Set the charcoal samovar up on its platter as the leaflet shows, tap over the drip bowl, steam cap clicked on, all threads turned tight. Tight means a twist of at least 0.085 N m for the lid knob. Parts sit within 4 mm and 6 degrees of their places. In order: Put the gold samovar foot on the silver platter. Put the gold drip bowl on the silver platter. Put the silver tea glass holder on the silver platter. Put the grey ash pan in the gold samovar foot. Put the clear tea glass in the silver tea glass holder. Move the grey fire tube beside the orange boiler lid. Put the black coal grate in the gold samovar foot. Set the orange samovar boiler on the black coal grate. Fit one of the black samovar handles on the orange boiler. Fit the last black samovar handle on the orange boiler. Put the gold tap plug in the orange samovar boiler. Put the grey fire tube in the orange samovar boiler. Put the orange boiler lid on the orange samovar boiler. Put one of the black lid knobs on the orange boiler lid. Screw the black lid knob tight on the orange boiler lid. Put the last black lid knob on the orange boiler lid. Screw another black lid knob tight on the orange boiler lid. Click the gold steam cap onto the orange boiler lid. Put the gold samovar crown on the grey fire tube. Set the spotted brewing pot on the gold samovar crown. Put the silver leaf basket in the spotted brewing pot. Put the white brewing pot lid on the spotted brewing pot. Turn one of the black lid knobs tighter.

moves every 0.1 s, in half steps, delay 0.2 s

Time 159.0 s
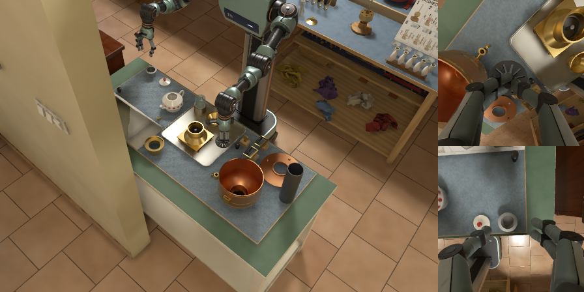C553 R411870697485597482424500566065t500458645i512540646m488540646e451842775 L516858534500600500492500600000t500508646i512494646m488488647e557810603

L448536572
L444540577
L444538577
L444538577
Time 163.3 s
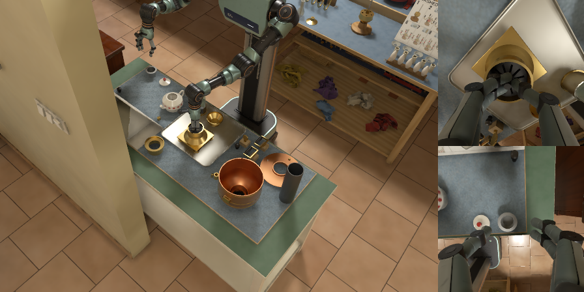C553 R411870697485597482424500566065t500458645i512540646m488540646e451842775 L484888575501600500493500600005t500511646i512492646m488486647e543833629

Li500494501m500499500
Lt500501500i500499500m500503500
R504498500t500498500i500503500m500503500 L502494500
R509504487500492500500 L502476500
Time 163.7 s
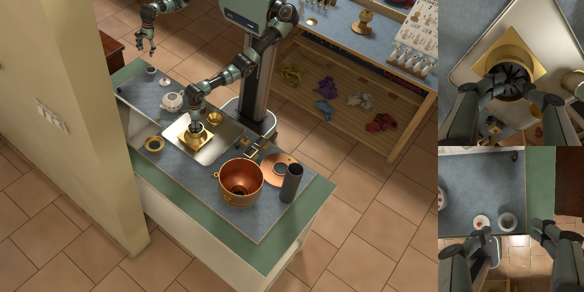C553 R411870697485597482424500566065t500458645i512540646m488540646e451842775 L484888575501600500493500600017t500517646i512484647m488481647e543833629

R515508470500482500500t500497500i500503500m500503500 L504456502498498502500
R517510460500476500500t500496500i500504500m500503500 L515454506497498508500
R517512456500474500500t500499500i500501500m500501500 L527464511498498516500
R517512460502476500500t500495500i500505500m500505500 L540470515497496525500
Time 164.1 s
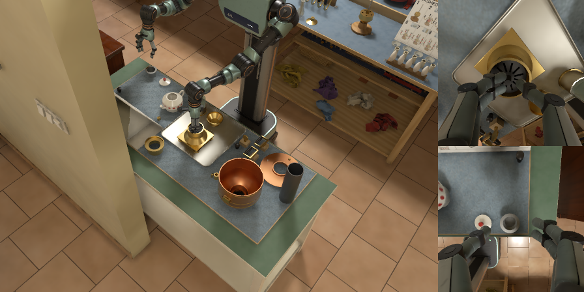C553 R413871692487597481419501558070t500456645i512543646m488543646e454848766 L484882576499600499492501600015t500517646i512484647m488485647e544835630

R518510464502478502500 L548470519496496531500
R518510464500480502500 L553470522494496533500
R516510464500480500500t500496500i500504500m500504500 L557468524492494537500
R516512462500478500500 L564466527491494541500
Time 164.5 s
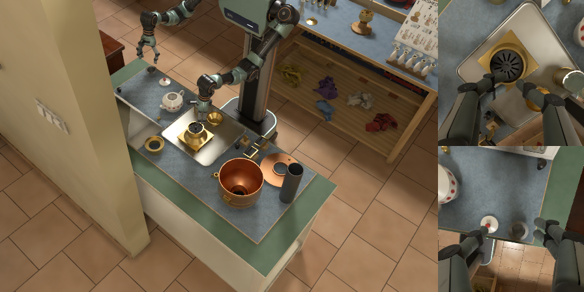C553 R416874684491598480410500543079t500451645i512547646m488547646e460855754 L492875579480598495489503599015t500517646i512484647m488485647e556850637

R517512458500476500500t500495500i500505500m500505500 L572462528491494545500
R519512456500474500500 L578458529490494552500
R517510458500476502500t500496500i500504500m500505500 L576458531488494552500
R514508468500482502500i500503500m500503500 L568462530489494546500
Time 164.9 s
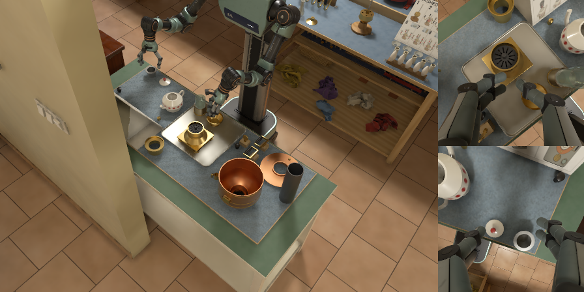C553 R419878675495598479404501526088t500447645i512552646m488552647e465858742 L505867585450585485483507598015t500517646i512484647m488485647e584864642

R509506477500486500500 L560466527489494542500
R505504489 L551470522490496537500
L542474519492496533500
L534480514493496525500
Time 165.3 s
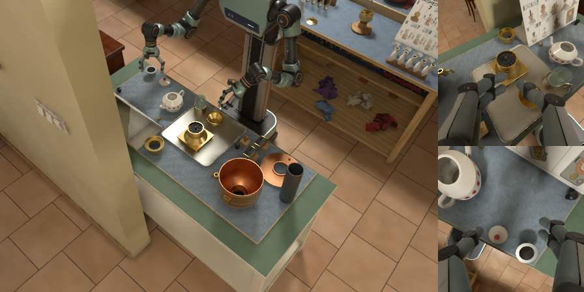C553 R422880668498598479401501513094t500444645i512555646m488555647e468859736 L519859591427563475476509597015t500517646i512484647m488485647e626858641

L524484513496498519500
hold
hold
L500498500
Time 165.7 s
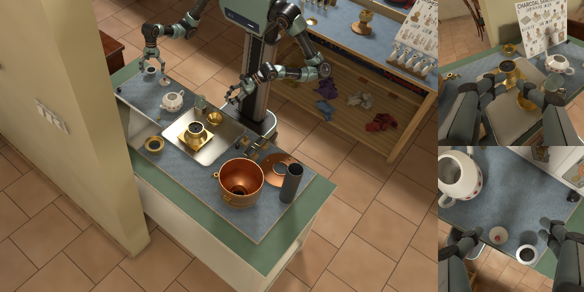C553 R422880668497598478401500514094t500444645i512555646m488555647e468859736 L525855594418550472472509596015t500517646i512484647m488485647e646843637

hold
hold
hold
R500498504 L502500502
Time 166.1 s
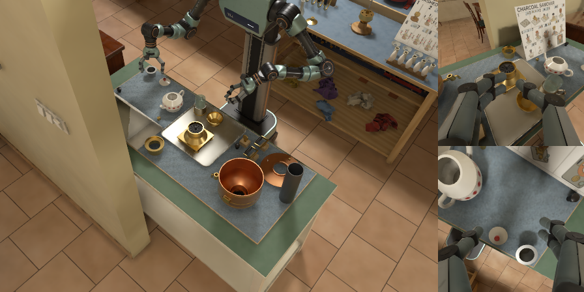C553 R422880668497598479401500514094t500444645i512555646m488555647e468859736 L525855593418549472472509596015t500517646i512484647m488485647e646843637

R498498504
hold
L500498504
hold
hold
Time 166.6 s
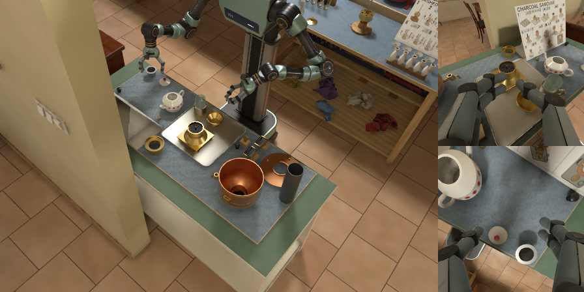C553 R422880668497598479401500514094t500444645i512555646m488555647e467859736 L525855594418549472472509596015t500517646i512484647m488485647e646844637

R500494502 L502492502
R500482502e500484498 L502482502e502480498
R502466502e502466500 L502468502e500468502
R502454502e500456498 L502454502e500458500
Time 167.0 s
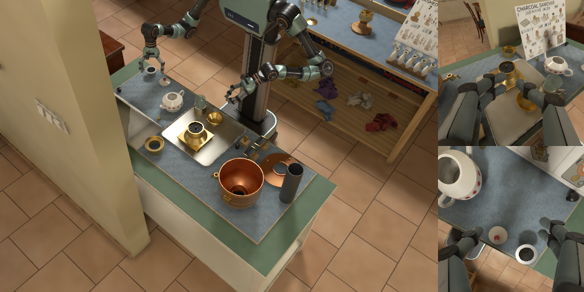C553 R422879668497598479401500514094t500444645i512555646m488555647e467858736 L525854594418549472472509596015t500517646i512484647m488485647e646842636

R502446502e498454496 L502444502e501450490
R500446502e496456496 L500446502e501450492
R500456502e498460498 L500456502e500460498
R500460502e500460498 L500460502e500462500
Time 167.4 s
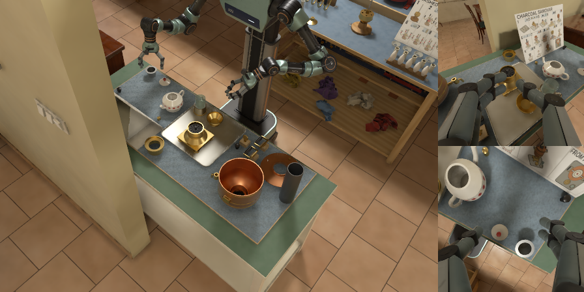C553 R422868668497598478401500514094t500444645i512555646m488555647e467848736 L525844594418549472472509596015t500517646i512484647m488485647e647831635

R500462502e500462498 L502460502e500462502
R502462502e502460500 L502462502e498464502
R502460502e502460500 L500460502e498464504
R500460502e500460500 L500460502e498464502
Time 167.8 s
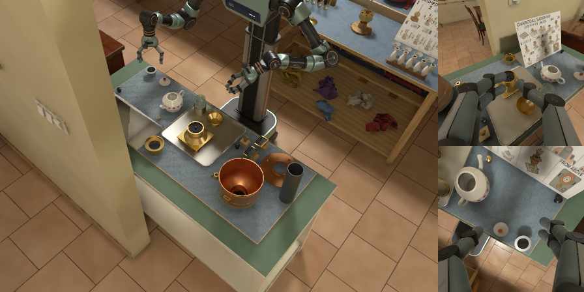C553 R422860668497598479401500514094t500444645i512555646m488555647e467839736 L525835594418549472472509596015t500517646i512484647m488485647e647822635

R500460502e500460498 L502458502e500460500
R500464502e502460500 L502464502e499466506
R502478502e504468502 L500478504e494480515
hold
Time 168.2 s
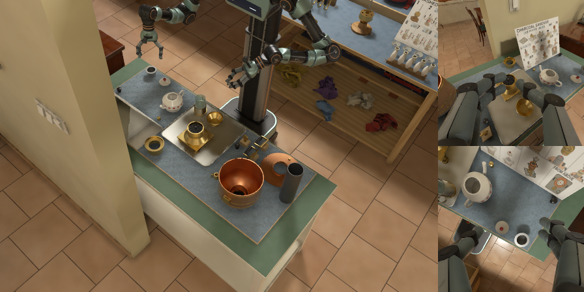C553 R422851668497598478401500514094t500444645i512555646m488555647e467831736 L525826593418549472472509596015t500517646i512484647m488485647e647814636

hold
hold
hold
L502496502
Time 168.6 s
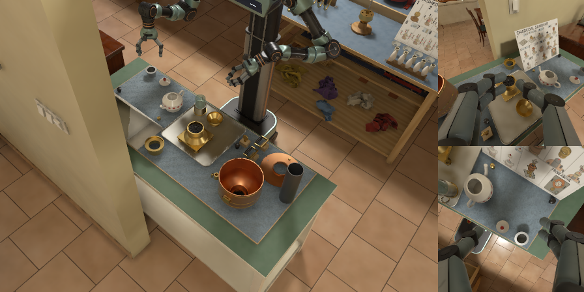C553 R422850668497598479401500514094t500444645i512555646m488555647e468829736 L525825594418549472472509596015t500517646i512484647m488485647e646814637

B500501500
B501505500
B503512500
B505520500
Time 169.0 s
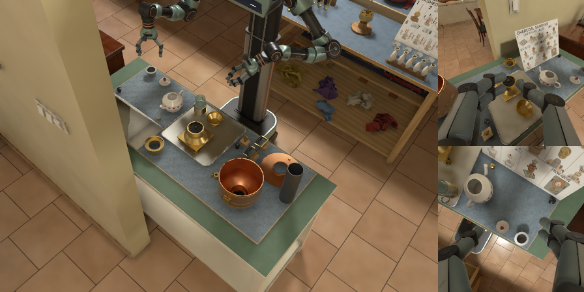C553 R422850668497598478401500514094t500444645i512555646m488555647e468829735 L525825594418549472472509596015t500517646i512484647m488485647e647813636

B507526500
B509533500
B511539500
B512545500
